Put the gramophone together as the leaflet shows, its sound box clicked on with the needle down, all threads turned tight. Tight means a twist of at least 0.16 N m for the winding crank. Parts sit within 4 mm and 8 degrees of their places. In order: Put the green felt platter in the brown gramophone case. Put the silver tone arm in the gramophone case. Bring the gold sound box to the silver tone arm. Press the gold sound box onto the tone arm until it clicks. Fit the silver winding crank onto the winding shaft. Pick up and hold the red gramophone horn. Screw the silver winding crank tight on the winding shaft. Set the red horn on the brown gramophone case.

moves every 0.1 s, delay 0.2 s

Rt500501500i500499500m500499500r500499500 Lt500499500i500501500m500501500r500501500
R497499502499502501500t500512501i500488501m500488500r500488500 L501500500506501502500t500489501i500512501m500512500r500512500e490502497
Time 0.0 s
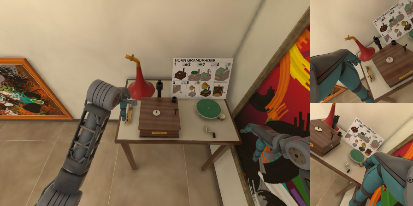C552 R596642309500600499502501600096t515488623i521606624m504606625r487607622e618631206 L469626345501600500499500400096t515512623i521394624m504394625r487393622e430631257 E501551

R492496506497505502500t500512501i500486501 L504500501515502504500t500488501i500514501r500512500e477505490
R486494509495507503500t500514501i500487500m500488500r500489500 L506502500523505507500t500486501i500513500m500512500r500512500e473511481
R483493511495509504500t500511500i500490500m500488500r500488500 L509504500530508510500t500488500i500510500m500512500r500512500
R479492513494511505500i500496500m500497500r500493500 L512508499533511513500t500492500i500504500m500503500r500507500
R476492515492513506500t501526497i500486499m500493499r500494500 L514511498533514515500t501474498i500514500m500508500r500505500
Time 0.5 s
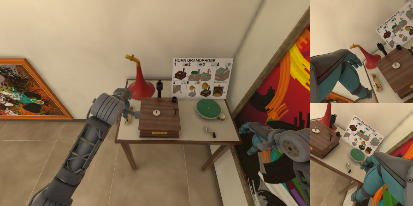C552 R591640312496600494509506599073t515503625i521589625m504592625r488593622e617631212 L471626346493596526492526404073t515497625i521411625m504408625r488408622e422633253 E501551

R474491518491514507500t500507500i500496500m500497500 L516515497530518517500t500493500i500504500m500503500r500502500
R473492518491515507500t501521497i500487499m500489499 L518519494526522518500t501479497i500513499m500510499
R472495518491515507500t500488501i500506501m500499501 L520522492523525519500t499512500i500495500m500501500
R472497518491515507500i500506500m500502500 L521524490521526520500m500498500e474494486
R473499518491515507500i500508500 L522524488520528520500i500492500e477492491
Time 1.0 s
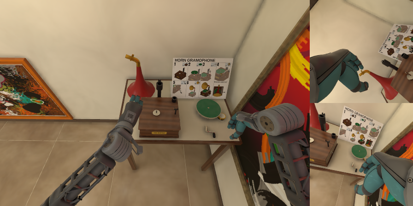C552 R577636320481597482533524591038t516525623i521576625m504581625r488585622e608631232 L479632346487563576452563439038t516475623i521424625m504419625r488415622e408639237 E501551

R472500518491515507500 L523523487518530519500
R472503518491515507500e482491525 L522520486516530519500
R472506518492515507500e491486522 L520517487516531518500
R474509517492514506500e494486519 L519514488516531518500
R474513516492514506500e493487516 L518513487515531518500
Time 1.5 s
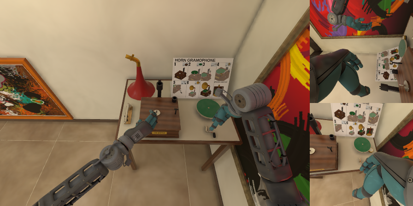C552 R561636330463589473552544573060t515509625i521584625m504585625r488585622e594629249 L493643339516532593413548498060t515491624i521416625m504415625r488415622e398636233 E501551

R476517515492513506500e494489513 L516510488515532517500
R479520513493512506500e489495510 L515507488515532517500
R482521512494511505500e485501507 L515505489515531518500
R483521510495509504500 L513504490514530520500
R486519509496508504500 L512504491514529523500
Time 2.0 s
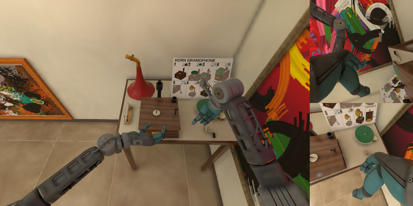C552 R548644337447580472562559551060t515509625i521584625m504585625r488585622e589623258 L504649330560519578420510559060t515491624i521416625m504415625r488415622e397631240 E501551

R488517508497507503500 L510503493515527525500
R490514507497506503500 L508502494515524527500
R491512506497505502500 L505502495516521528500
R493508504498503501500 L503501495516519529500
R497504501 L502501496517517531500
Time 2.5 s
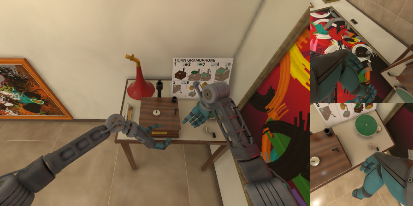C552 R540653342438574474564567538060t515509625i521584625m504585625r488585622e582623260 L510652325580535548465461585060t515491624i521416625m504415625r488415622e400616259 E501551

L501501497518515532500
L501501497518514532500
L500501498517513530500
L500501498516512528500
L500502497514510525500
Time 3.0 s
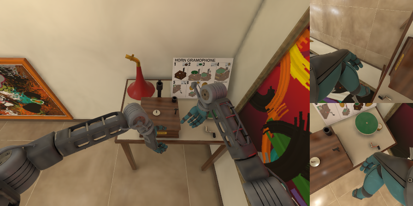C552 R539655342438574474565567536060t515509625i521584625m504585625r488585622e580623261 L510654323565563543523430568060t515491624i521416625m504415625r488415622e409599273 E501551

L500502498512508520500
L500501499507506513500
L500500499
hold
hold
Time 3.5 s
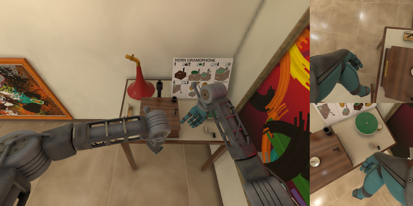C552 R539655342438574474565567536060t515509625i521584625m504585625r488585622e580623261 L509655322547574549557433547060t515491624i521416625m504415625r488415622e420589279 E501551

hold
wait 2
B505500496
B514500490
L501499502501500500500 B524500483
L500499502 B533501477
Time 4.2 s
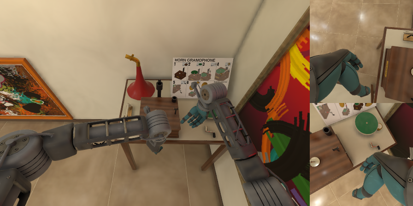C552 R539655342438574474565567536060t515509625i521584625m504585625r488585622e580623261 L509655322547574548557433547060t515491624i521416625m504415625r488415622e421589280 E501551

B541501472
B548502467
B554504462
B560506458
B564508455
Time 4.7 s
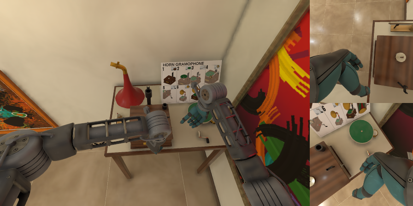C551 R540650343438574475565567535060t515509625i521584625m504585625r488585622e580618261 L510650323548573549557432546060t515491624i521416625m504415625r488415622e420584281 E501551

B567511453
B567513452
B567515453
B565518454
B562520455
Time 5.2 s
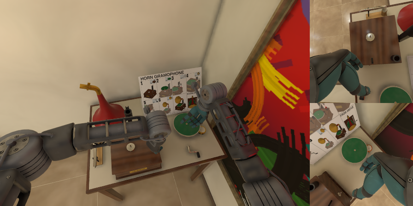C551 R541655346437574475565567535060t515509625i521584625m504585625r488585622e580624263 L511655326548573548558432546060t515491624i521416625m504415625r488415622e421590285 E501551

B557520457
B551520461
B545519466
B538517471
B530515476
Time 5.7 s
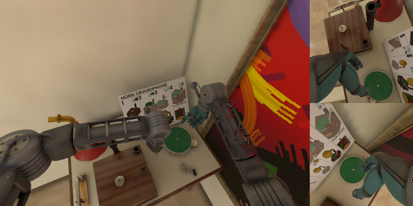C551 R542653346437574475565567535060t515509625i521584625m504585625r488585622e582622263 L512653326548573548557432546060t515491624i521416625m504415625r488415622e423588284 E501551

B522512482
B514507489
B506503495
hold
hold
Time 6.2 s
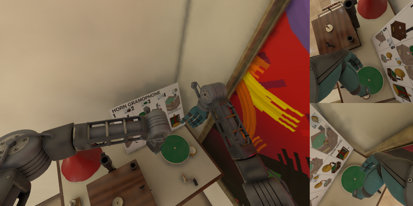C552 R537655341438574474565567536060t515509625i521584625m504585625r488585622e578623259 L507655320547573549557432546060t515491624i521416625m504415625r488415622e418589278 E501551

hold
hold
L500500500
hold
hold
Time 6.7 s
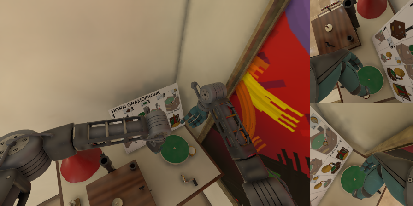C551 R537653343438574473564567537060t515509625i521584625m504585625r488585622e579621262 L508653322547573549556432547060t515491624i521416625m504415625r488415622e419587278 E501551

hold
E507505
E529522
E558544
E580560
E582561
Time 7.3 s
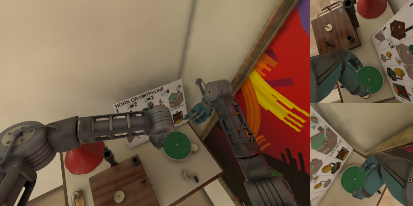C554 R541654339437574476566567534060t515509625i521584625m504585625r488585622e579623256 L510654320549573547559432545060t515491624i521416625m504415625r488415622e420589280 E507556

E561545
hold
hold
hold
hold
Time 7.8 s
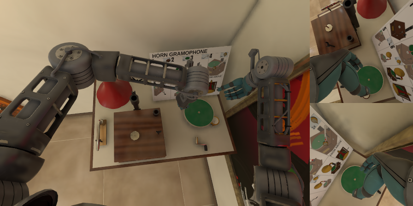C568 R578648324433574500574567508060t515509625i521584625m504585625r488585622e583616233 L542648317562573527571432521060t515491624i521416625m504415625r488415622e444582312 E524568

hold
hold
R502515499 L501514499
R504530499 L501529498
R505542497 L501541496
R505547498500501500500 L502545497
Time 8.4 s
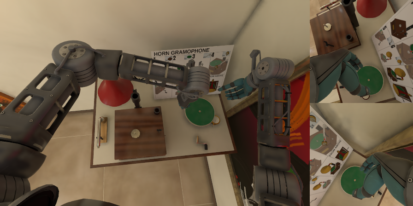C569 R580652321433574501574567507060t515509625i521584625m504585625r488585622e585617230 L544652314563574526571432520060t515491624i521416625m504415625r488415622e446584310 E524569

R506551498 L502548497
R506549498 L502547497
R506543498 L502541498
R505535499 L502533498
R502520499 L500519499
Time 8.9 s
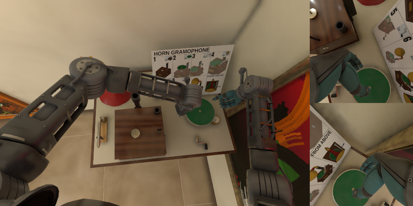C569 R583678320432573501573568507060t515509625i521584625m504585625r488585622e582621227 L546677312563573526571432521060t515491624i521416625m504415625r488415622e450595306 E524569

R500506500
hold
hold
R500513500500501500500 L500513499500501501500
R501527501 L500527500
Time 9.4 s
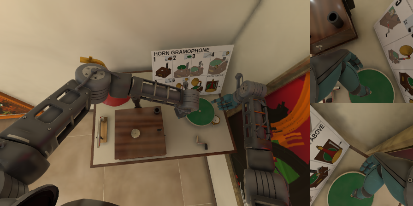C569 R584685320432574501574567507060t515509625i521584625m504585625r488585622e580622228 L546683312563573526571432520060t515491624i521416625m504415625r488415622e452599303 E524569

R499530500 L501530499
R496523500501500500500 L503525500
R492514499 L507516502
R489507497 L511507502
R489500498 L512500502
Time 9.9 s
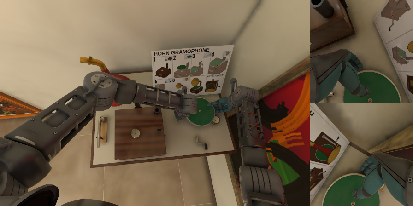C569 R582697319432573502573568507060t515509625i521584625m504585625r488585622e577622230 L548696312562574525571433520060t515491624i521416625m504415625r488415622e457605298 E524569

R490495498 L511495502
R494488499 L506488501
R498482500 L502481501
R500479501 L501478501
R500480501i500498500e507498497 L501480501r500502500
